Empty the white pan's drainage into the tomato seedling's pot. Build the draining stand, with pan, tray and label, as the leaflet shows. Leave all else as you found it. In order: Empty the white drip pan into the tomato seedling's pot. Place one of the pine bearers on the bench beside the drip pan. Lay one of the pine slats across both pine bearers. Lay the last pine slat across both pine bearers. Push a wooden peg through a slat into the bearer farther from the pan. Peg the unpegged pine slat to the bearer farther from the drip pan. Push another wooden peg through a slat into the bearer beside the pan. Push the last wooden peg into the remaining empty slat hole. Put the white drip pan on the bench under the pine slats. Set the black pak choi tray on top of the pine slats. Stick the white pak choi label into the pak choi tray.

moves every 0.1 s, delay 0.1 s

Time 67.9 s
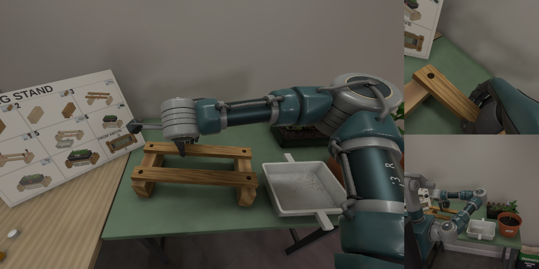C543 R483597336501600500495500600033t516524624i520572626m504570624r488568622l472569609e567542312 E497543

Rt500514496i500491498m500497499r500498499
R500499499t501500500i500499500m500499500r500499500
Rt500499500i500501500m500501500r500501500l500501500
R499498499t500499500i500502500m500502500r500502500l500502500
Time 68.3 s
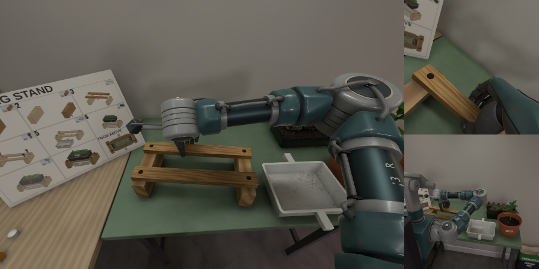C543 R483597336501600500495500600034t516522624i520572626m504571625r487569622l472569609e567542312 E497543

Rt500499500i500502500m500503500r500503500l500503500
R499499499t500498500i500503500m500503500r500503500l500504500
Rt499494500i500505500m500506500r500508500l500510500
Rt499495500i500504500m500504501
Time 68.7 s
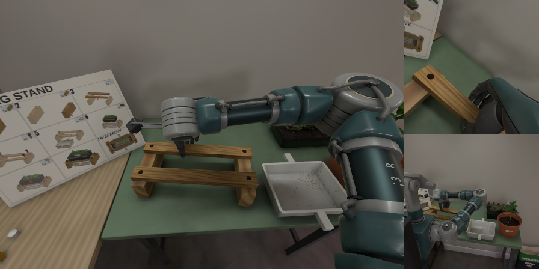C543 R483596336501600500495500600039t516520624i520575626m504574625r487572622l472572609e567542312 E497543

Ri500502500
R499496499t499506500i501494500m500496501r500495500l500495500
R500487500m500495500r500495500l500495500
R506479504i500494500m500495500r500495500l500495500
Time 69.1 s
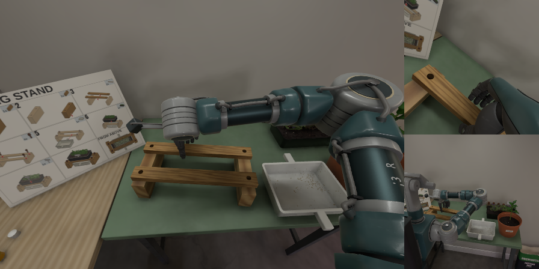C543 R483596336501600500495500600045t515517625i521577626m504577626r487577622l472579609e567542312 E497543

R516475511t500507499i500496499m500497499e518487490
R528480519501501500500t500501500i500499500
R537489526501502500500
R543499530501503500500i500501500
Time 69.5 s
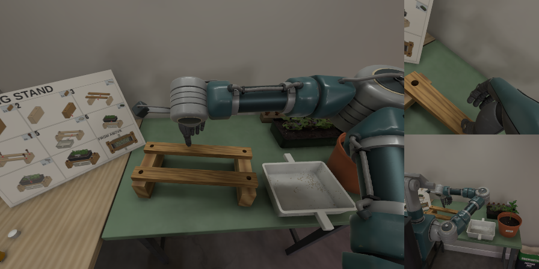C543 R489587340500600501496499600031t515525624i521570625m504571625r487572622l472574609e573538309 E497543

R545502532
R546503531501502500500t500499500
R545502530501502499500e528507482
R545502530501503499500e524506483
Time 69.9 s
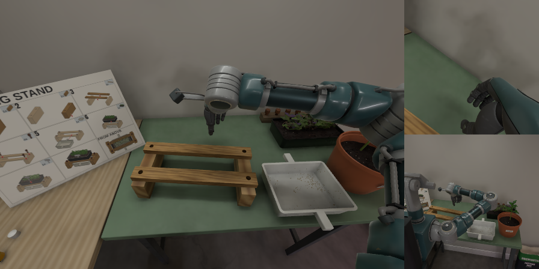C543 R507588353500600501499499600034t515523624i521571625m504571625r487572622l472574609e587542302 E497543

R545501531501503500500e521506484
R545503531501503500500
R545502531
R545502531502502499500
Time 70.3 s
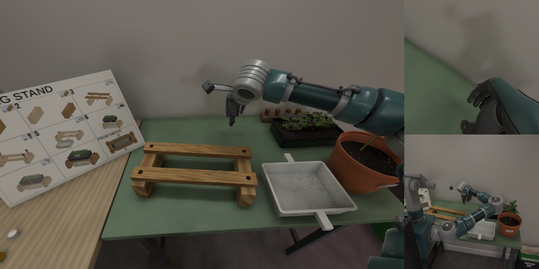C543 R526588367500600502503498600034t515522624i521571625m504571625r487572622l472574609e595545295 E497543

R545502531502503499500
R545502531e506505495
R545502531501502500500e504502496
R545501530501503500500
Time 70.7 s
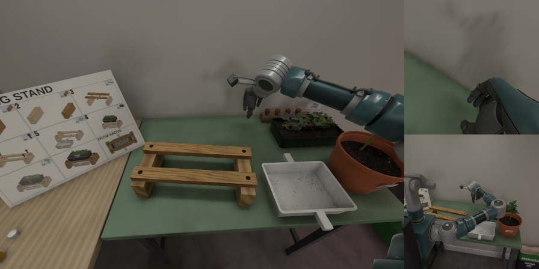C543 R544590380501600503506497600034t515522624i521571625m504571625r487572622l472574609e599548292 E497543

R544501530
R543503530501502499500
R542507529502502499500
R535511523502502500500
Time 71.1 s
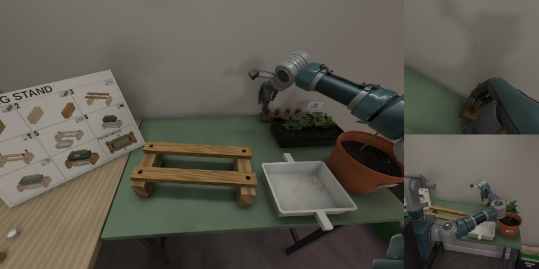C543 R563591393501600504509496600034t515522624i521571625m504571625r487572622l472574609e599549293 E497543

R521516513501502500500
R507516504
R500509500
hold
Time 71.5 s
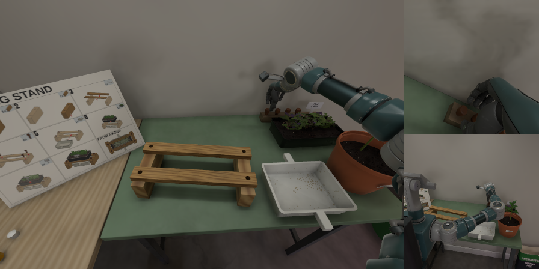C543 R573596400500600505511495599034t515522624i521571625m504571625r487572622l472574609e597552294 E497543

hold
R498502503
R498504506
R498508506
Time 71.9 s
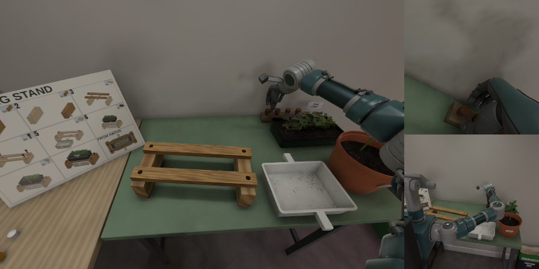C543 R573597401501600505511495599034t515522624i521571625m504571625r487572622l472574609e597553295 E497543

R499510504e495502505
R499511501
R499510499
R499507498
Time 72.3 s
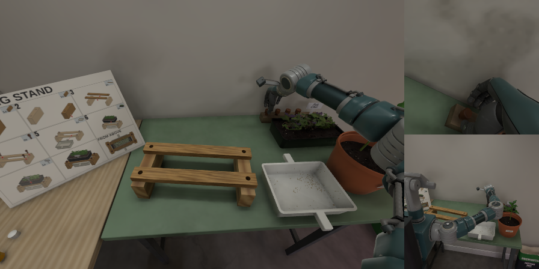C543 R573602403501600505511495599034t515522624i521571625m504571625r487572622l472574609e595554297 E497543

R499502499
hold
hold
hold
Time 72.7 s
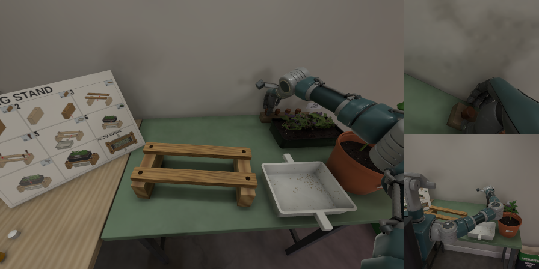C543 R573604403501600505511495599034t515522624i521571625m504571625r487572622l472574609e595555297 E497543

hold
hold
R499498499
hold
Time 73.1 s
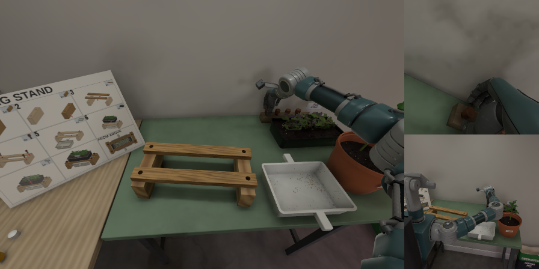C543 R573604403501600505511495599034t515522624i521571625m504571625r487572622l472574609e595555297 E497543

hold
hold
Rt500506500i500495500m500495500r500494500l500494500
Rt500512500i500489500m500490500r500488500l500489500
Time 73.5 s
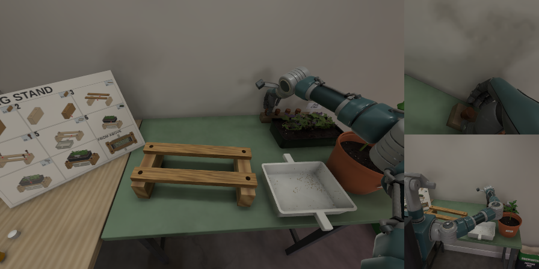C543 R573604403501600505511495599034t515522624i521571625m504571625r487572622l472574609e595555297 E497543

Rt500512500i500488500m500489500r500488500l501488500
Rt501504499i500498499m501500500r500495500l501495500
Rt501510496i500496498m501499499r500497499l500496500
Rt502519493i499492497m501496498
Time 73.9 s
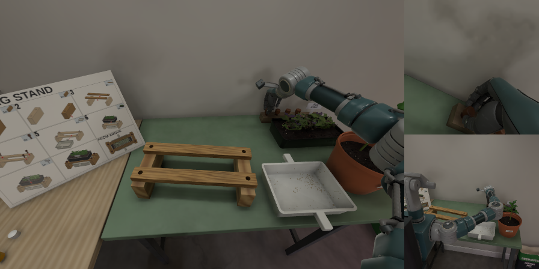C543 R573604403501600505511495599016t515531625i521562626m504563625r487560622l473562609e595555297 E497543

Rt502522492i499488496m500493498
Rt502520493i499487496r500499500
hold
Rm500493497
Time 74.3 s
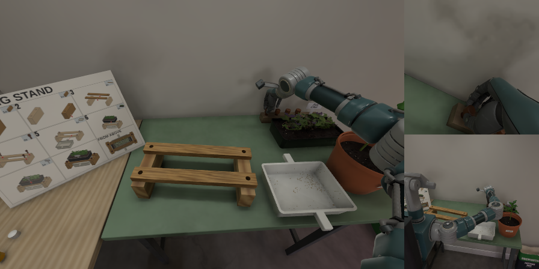C543 R573604403501600505511495599013t515535623i521563625m504564625r487559621l472560609e595555297 E497543

hold
hold
R499490499
R499480498
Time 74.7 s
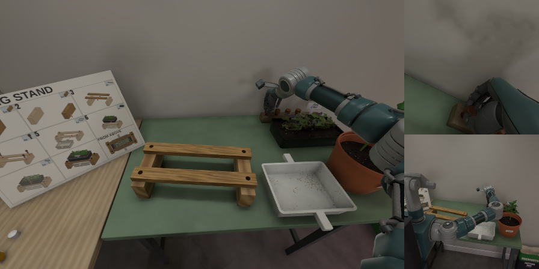C543 R573604403501600505511495599013t515535623i521562625m503563625r487558621l472560609e595555297 E497543

R497469497501499500500
R492467495500498499500t500512496i499491497m501495498
R480469489500494500500
R467475482500490500500e503488496
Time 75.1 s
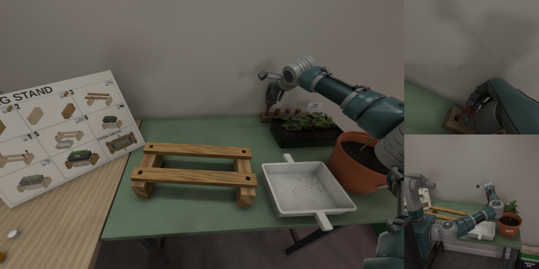C543 R572593402501600506510494599013t515535623i521562625m503563625r487558621l472560609e595552296 E497543

R458483476500487500500
R453488474500486500500
R451492473500485500500t501514495
R450493472499485500500t501516495i500490497m501494498
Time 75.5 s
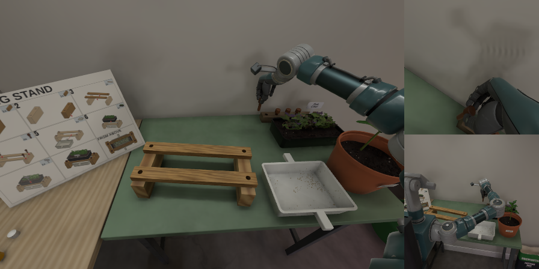C543 R556585394500600506493494600014t515534624i521562625m504563625r487558621l472560609e597547294 E497543

R449493472499485500500t501517494i500489497
R449492472500485501500t501519493i499488496m500493497e496494503
R450492473500485501500
R451492472500485500500t501520493i499487496m500491497r500498500l500499500
